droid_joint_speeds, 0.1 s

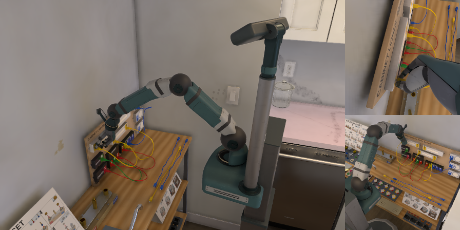R joints -11 40 84 37 124, 713 146 1094, 48 60 -64, -10 -69 -72, 0, tips 15 37 123, 16 58 124, 7 45 63. Torso joints 752. Camera -151 1131 1940, 36 -81 -47, -91 -41 0

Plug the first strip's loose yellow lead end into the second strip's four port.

[-0.01, 0.07, -0.13, 0.07, 0.00, 1.00, 0.000, 0.000, 0.000, 0.000, 0.000, 0.000, 0.000, 0.000, 0.000, 0.000]
